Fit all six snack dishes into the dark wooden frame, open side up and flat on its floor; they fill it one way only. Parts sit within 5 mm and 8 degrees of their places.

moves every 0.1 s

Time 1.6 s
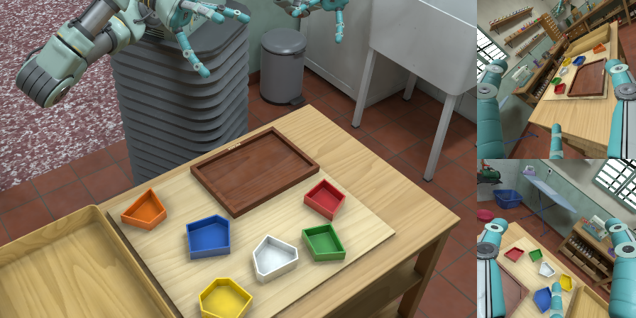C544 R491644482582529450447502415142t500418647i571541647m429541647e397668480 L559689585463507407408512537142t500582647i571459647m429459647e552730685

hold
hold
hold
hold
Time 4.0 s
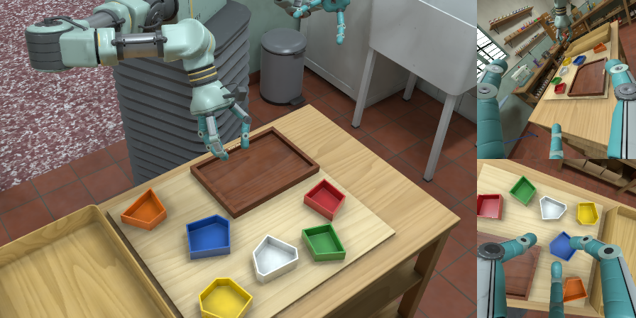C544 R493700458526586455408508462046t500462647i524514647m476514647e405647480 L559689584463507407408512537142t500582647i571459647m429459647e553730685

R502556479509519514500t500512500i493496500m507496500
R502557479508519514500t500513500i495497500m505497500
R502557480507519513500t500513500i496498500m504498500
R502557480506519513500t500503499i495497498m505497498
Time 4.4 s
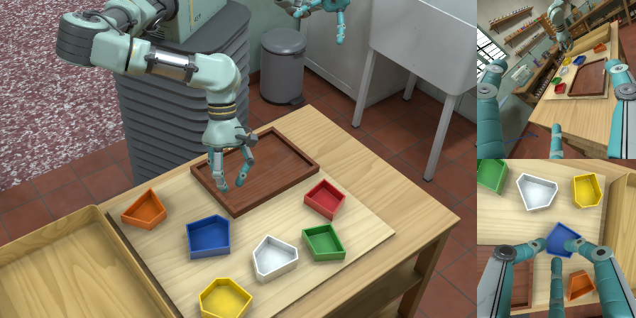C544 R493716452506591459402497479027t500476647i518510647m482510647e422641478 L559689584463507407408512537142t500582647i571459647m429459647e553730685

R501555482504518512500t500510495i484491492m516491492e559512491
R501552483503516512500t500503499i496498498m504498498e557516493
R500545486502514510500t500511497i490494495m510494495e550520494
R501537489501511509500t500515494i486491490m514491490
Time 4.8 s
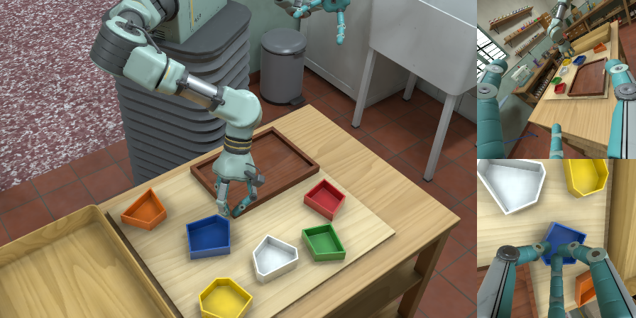C544 R493735445485592464401483499003t500486643i507504642m493504642e439645475 L559689584463507407408511537142t500582647i571459647m429459647e553730685

R500528492501509506500t500497502i506503503m494503503
R500520495501506504500t500493504i510507505m490507505
R499512497t500493504
R499505499500502501500
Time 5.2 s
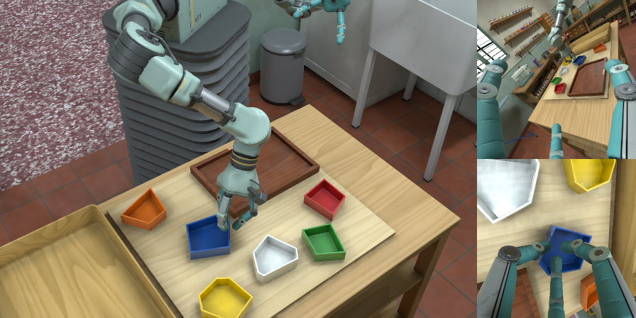C544 R493742444478592466403478505017t500482646i514508645m486508645e447649475 L559689584463507407408512537142t500582647i571459647m429459647e552730685

hold
Ri501501501m499501501
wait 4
R499497502
R499496502
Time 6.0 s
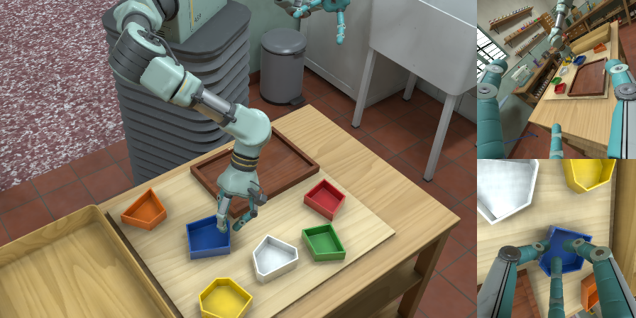C544 R493742443477591466403478506021t500481647i516509647m484509647e448649475 L559689584463507407408512537142t500582647i571459647m429459647e552730685

hold
hold
hold
R498509501
R498519501e514508500
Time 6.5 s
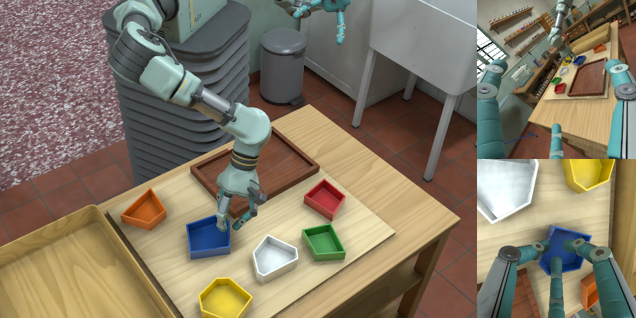C544 R493742443477591466403478506021t500481647i516509647m484509647e448649475 L559689584463507407408512537142t500582647i571459647m429459647e552730685

R498526501500499501500e517510500
R499526501t500503500i497498500m503498500
R499522501t500505498i493496497m507496497
R499517502t500503500i497498500m503498500e512509500
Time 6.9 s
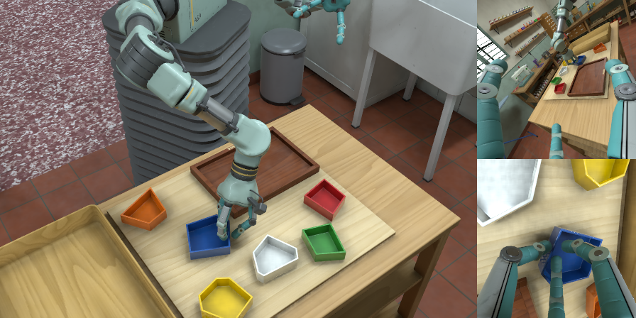C544 R493750443477591466403477505015t500484646i513508646m487508646e452652475 L559689584463507407408512537142t500582647i571459647m429459647e552730685

R499510502t500504500i496498500m504498500e510505501
Rt500503501
R499501501t500504500i496498500m504498500
Rt500499500i496498500m504497500
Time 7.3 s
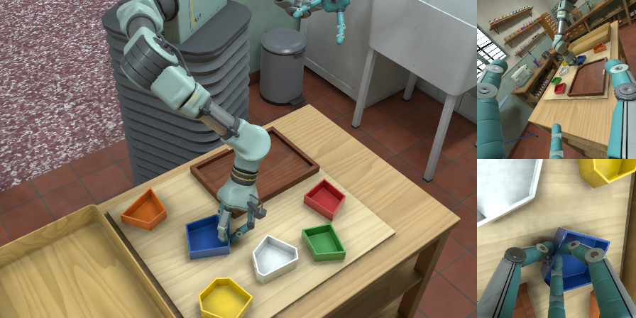C544 R493753444477591466403477505009t500487647i510506647m490506647e454653475 L559689584463507407408511537142t500582647i571459647m429459647e553730685

Ri496497500m504497500
Ri495496500m505496500
Rt500502500i498498499m502498499
Rt500512494i486492490m514491490
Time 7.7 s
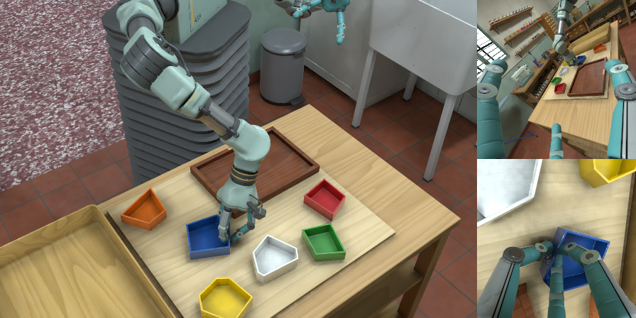C544 R493753443477591466403477505004t500486647i507504648m493504648e454653475 L559689584463507407408512537142t500582647i571459647m429459647e553730685

Rt500522488i475485479m525485479
R499496501t500527483i470482471m531482471
R499486501t500525483
R500473502t500525483i470482472
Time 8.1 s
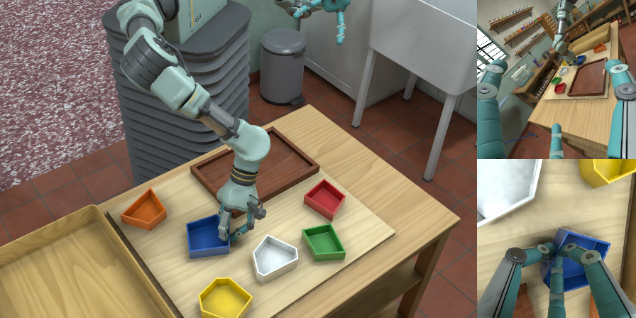C544 R493753443477591466403477505000t500489646i505504646m495504646e453653475 L559689584463507407408511537142t500582647i571459647m429459647e553730685

R502459507500496500500
R505451515500490500500t500524484
R511455529500479500500t500523485i471481472
R517466542500468500500
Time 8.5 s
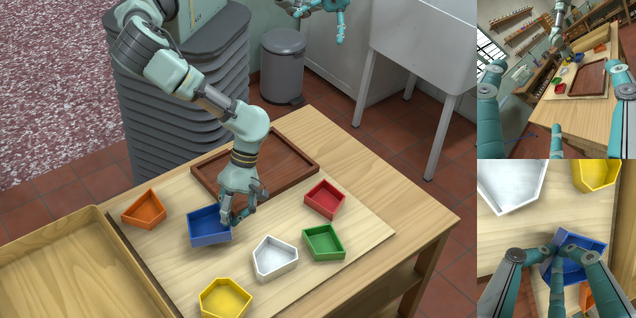C544 R494740447481591465402478497000t500491644i504505646m495504646e449644477 L559689584463507407408512537142t500582647i571459647m429459647e553730685

R522479553500460501500e497479507
R524488558500455501500
R525493559500453500500
R525496559500453500500
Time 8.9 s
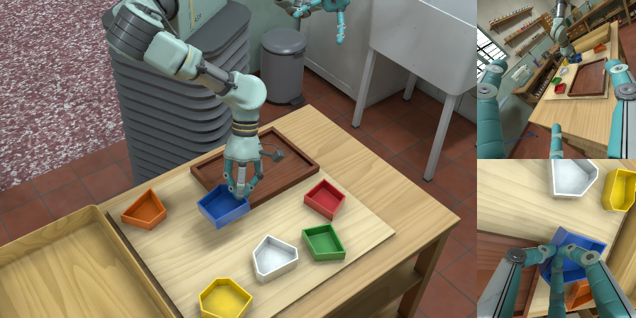C544 R502736463498591459414477454000t500491644i504505646m495504646e448638479 L559689584463507407408512537142t500582647i571459647m429459647e553730685

R525498559500453500500
R524499559500453500500
R524500559500453500500
R524501558500454500500
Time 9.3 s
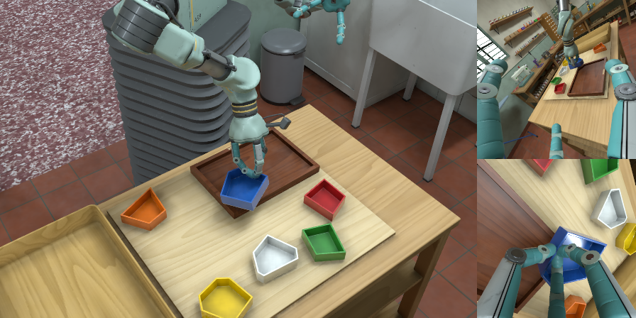C544 R509735479516591462442477422000t500491644i504505646m495504646e451635481 L559689584463507407408512537142t500582647i571459647m429459647e553730685

R524502558501454500500
R524503557501454500500
R524503556501455500500
R523503554500456500500e523505504
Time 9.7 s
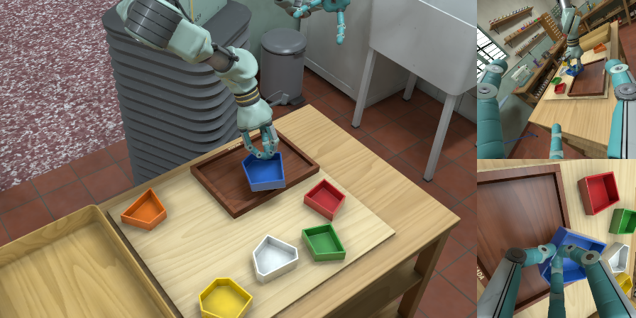C544 R518737499533591477492478403000t500491644i504505646m495504646e458634483 L559689584463507407408512537142t500582647i571459647m429459647e553730685

R521503549500460500500e519509501
R519503543500464500500
R515502534500472500500
R511501525500479499500
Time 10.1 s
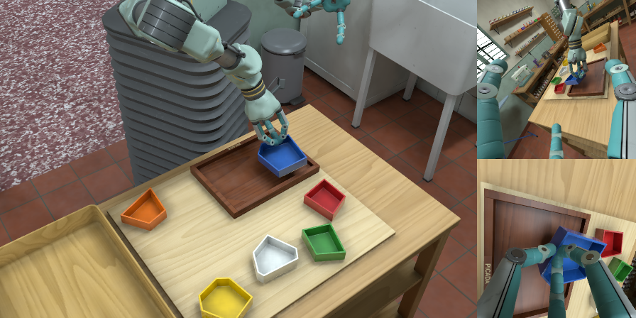C544 R525738513539592491531478408000t500491644i504505646m495504646e464636484 L560689584463507407408511537142t500582647i571459647m429459647e553730685

R506500516
hold
R500499503500498500500
R499498501500499500500
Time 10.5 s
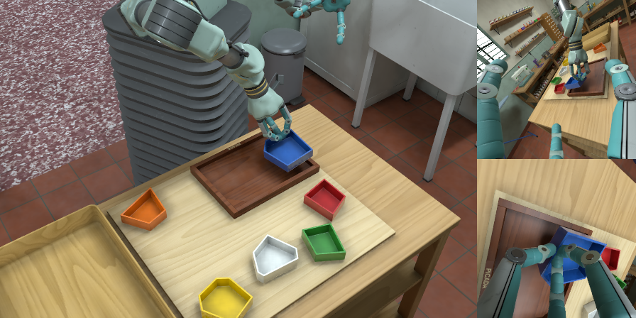C544 R527739517540591496541478411000t500491644i504505646m495504646e466636485 L560689584463507407408512537142t500582647i571459647m429459647e553730685

hold
hold
R499498501498500498500
R499497502496499497500
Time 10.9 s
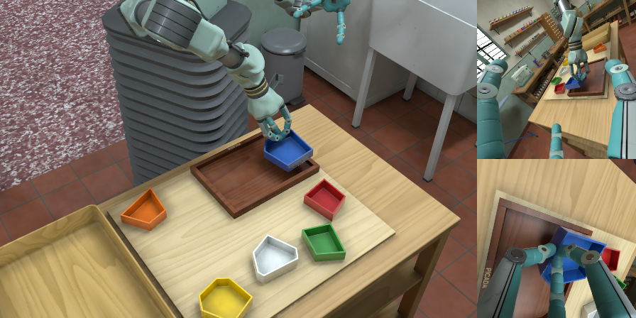C544 R527739517540591496541478412000t500491644i504505646m495504646e466636485 L559689584463507407408512537142t500582647i571459647m429459647e553730685

R499496503495499496500
R500496502495499496500
R500502502
R499508502
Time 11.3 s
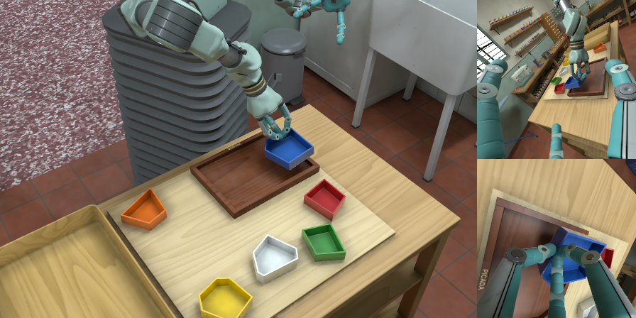C544 R527738518544589492541472413000t500491644i504505646m495504646e467637484 L559689584463507407408512537142t500582647i571459647m429459647e553730685

R499512501
R499514500
R499516500
R499517500
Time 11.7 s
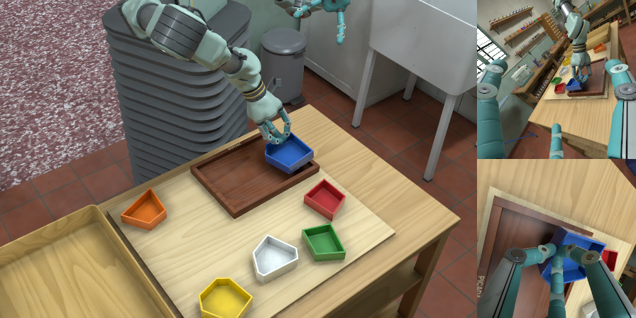C544 R527743518544589492541472413000t500491644i504505646m495504646e469642483 L560689584463507407408511537142t500582647i571459647m429459647e553730685

R498518501
R499516501
R499513500
R500509500
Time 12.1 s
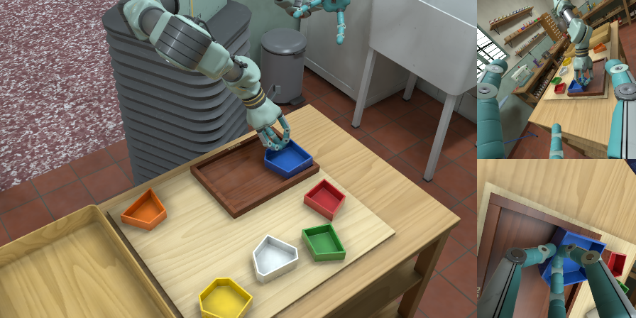C544 R527748518544589492541472413000t500491644i504505646m495504646e471647482 L559689584463507407408512537142t500582647i571459647m429459647e553730685

R502506500
R502503500
hold
R501501499
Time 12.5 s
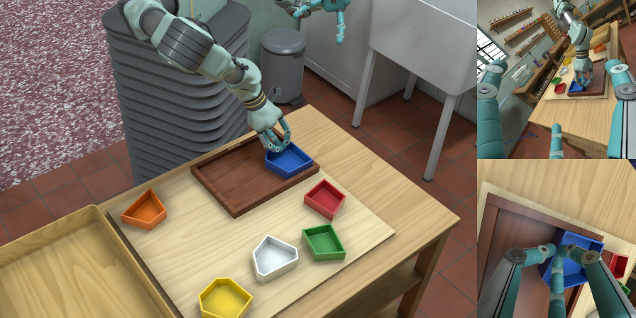C544 R528749518544589491541471413000t500491644i504505646m495504646e472648482 L559689585463507407408512537142t500582647i571459647m429459647e553730685

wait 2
R501500499
hold
R501499498500500499500
hold
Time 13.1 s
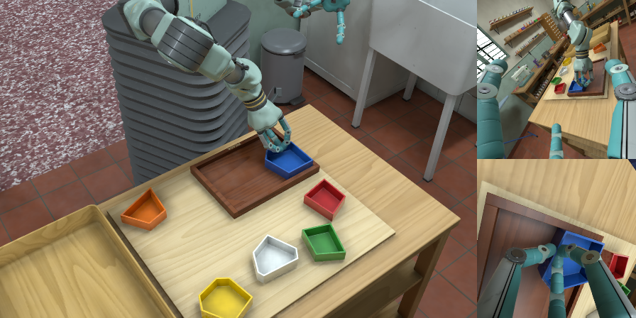C544 R528749518544589492541472413000t500491644i504505646m495504646e472648483 L559689584463507407408512537142t500582647i571459647m429459647e553730685

R500499498
hold
hold
R500499498500498499500
R500499497500497500500t500517490i477485481m524485481
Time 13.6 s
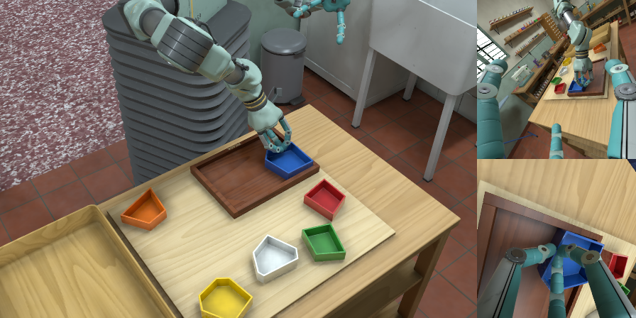C544 R528749518544589492541471414000t500491644i504505646m495504646e471648482 L560689584463507407408512537142t500582647i571459647m429459647e553730685

Rt500506497i491494495m509495495
Rt500499500i501500500m499500500
R500500498t500499500i502501500m498501500
Rt500498499i502502499m498502499
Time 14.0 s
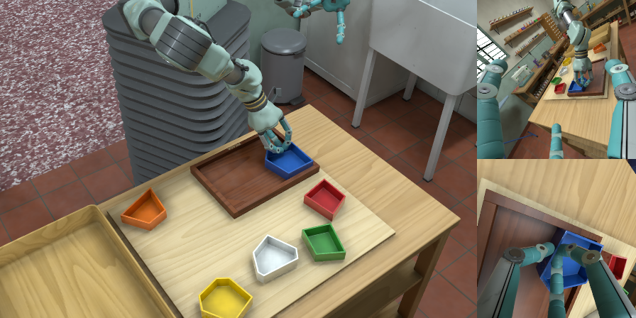C544 R528749517544589493544472415003t500488645i506506647m493505647e471647482 L559689585463507407408512537142t500582647i571459647m429459647e553730685

R500500499500500499500
hold
hold
Rt500497500i506503500m494503500
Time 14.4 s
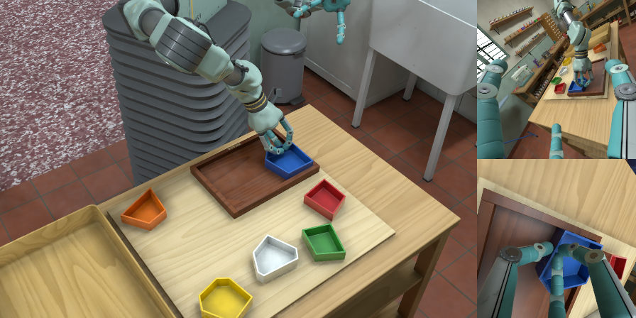C544 R528749517545589493543471415007t500486644i507507646m492506646e470648482 L560689584463507407408512537142t500582647i571459647m429459647e553730685

R499497500t500494502i508503501m493503501
R499494500t500492502i507502501
R498483500t500496502
R498470501t500501500e488479503
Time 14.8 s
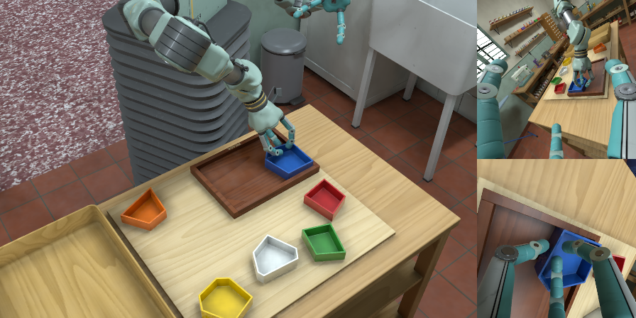C544 R528748517545589493543471415021t500479646i515510646m485509647e470646482 L560689584463507407408511537142t500582647i571459647m429459647e553730685

R498456501t500503500i501500500m499500500e481471504
R499448501e478464507
R499452501
R499461501
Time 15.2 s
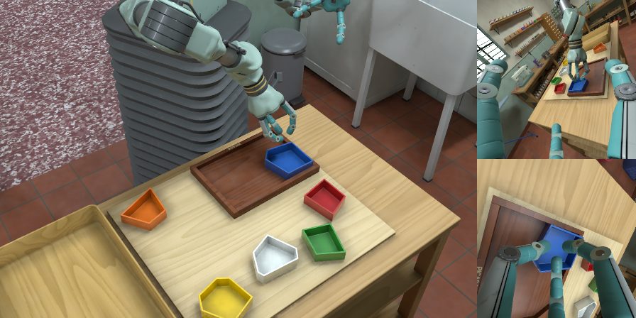C544 R528734517545589493543471415020t500481646i515510646m484509647e463636483 L559689584463507407408512537142t500582647i571459647m429459647e553730685

R499475501
hold
hold
hold
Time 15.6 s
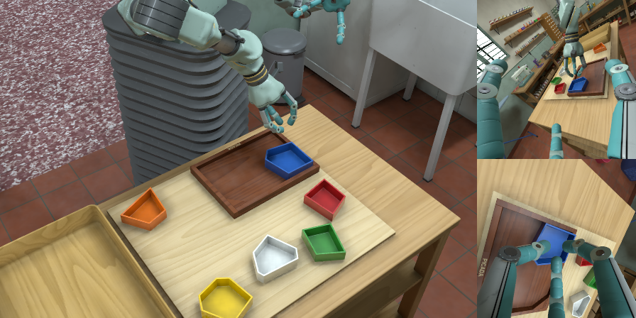C544 R528728517545589493543471415020t500482646i516510646m484509647e461631485 L559689584463507407408512537142t500582647i571459647m429459647e553730685

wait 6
R498499500
R498499498499501500500
R497497494498502500500
R496494489497504500500
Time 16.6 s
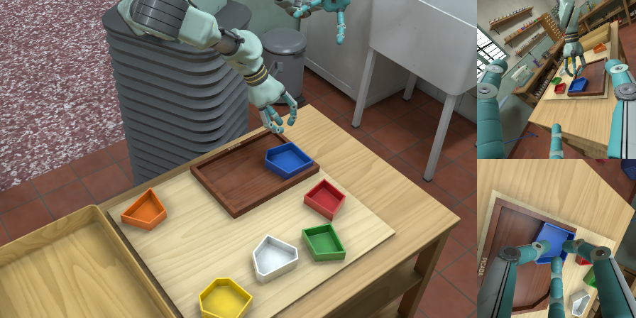C544 R528728516545589492543471414020t500482646i516510646m484509647e460631485 L559689584463507407408512537142t500582647i571459647m429459647e553730685

R494491483496506500500
R491488478496508500500
R488485472494510500500
R485482466493513500500e484483506
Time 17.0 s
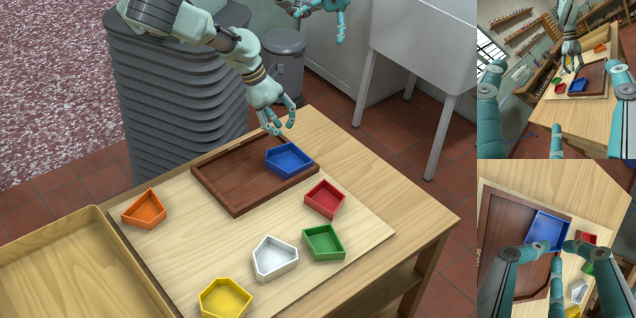C544 R526725509544589485536467413020t500482646i516510646m484509647e457628485 L560689584463507407408512537142t500582647i571459647m429459647e553730685

R482478462492515500500
R479475458492518500500
R475472455491520500500
R470469452491522499500
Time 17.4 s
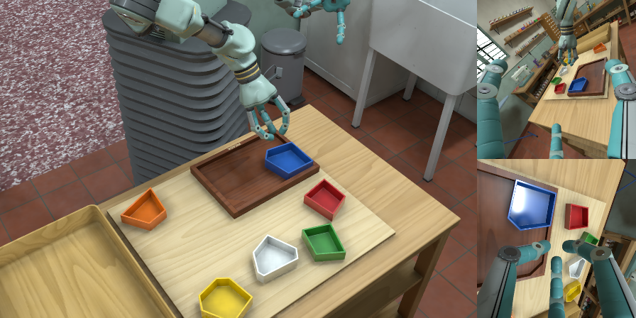C544 R520718496540587470521460411020t500482646i516510646m484509647e449622487 L559689584463507407408512537142t500582647i571459647m429459647e553730685

R464466451490524499500e468479511
R458464451491526498500e464479513
R453462452491528498500
R447462453492529497500
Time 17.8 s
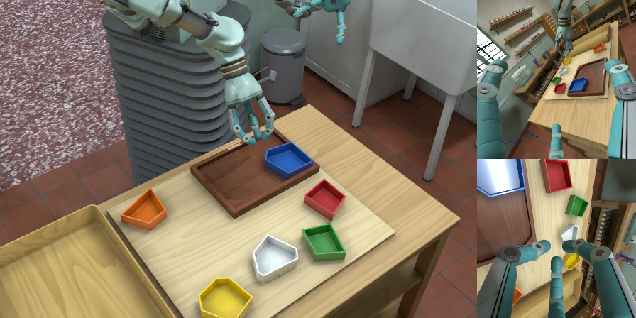C544 R509708480532582453496451413020t500482646i516510646m484509647e437616491 L559689584463507407408512537142t500582647i571459647m429459647e553730685

R441462456492531497500
R436464460494532496500
R432467464495534495500
R428471468498536493500
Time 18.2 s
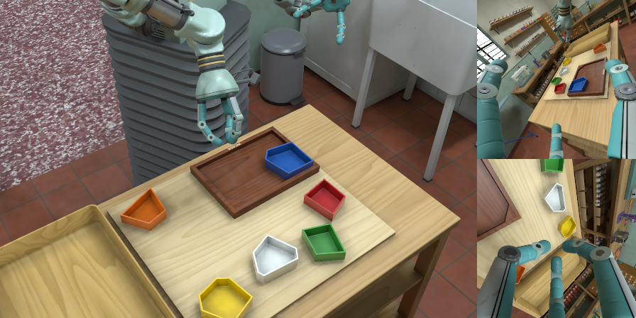C544 R490697466517578439466446423020t500482646i516510646m484509647e421612495 L559689584463507407408512537142t500582647i571459647m429459647e553730685

R426478472500538490500
R426486477502538488500
R427495482504539486500e447517510
R430502487505539485500e449523508
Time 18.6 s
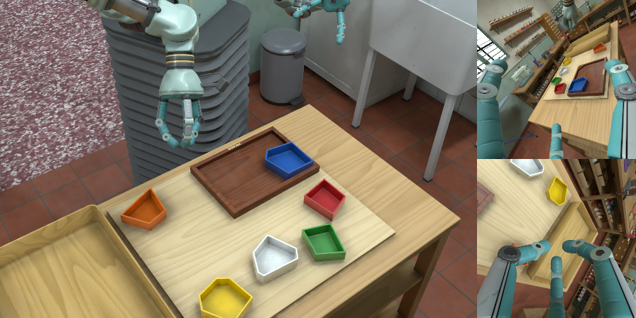C544 R470692458503577437437452439020t500482646i516510646m484509647e403614500 L559689584463507407408512537142t500582647i571459647m429459647e553730685

R433509492507539484500e451528506
R438516497508537484500e454531506
R444521501508535485500e458533504
R451525504508533485500e463536503
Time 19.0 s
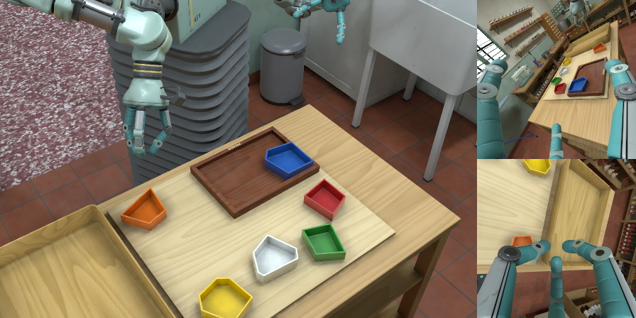C544 R447696455491583446408472472020t500482646i516510646m484509647e387623502 L559689584463507407408512537142t500582647i571459647m429459647e553730685

R458528506507531486500e467538501
R465531508507529486500e471540500
R471533510507527487500e476540499
R478533512507525488500e479541498
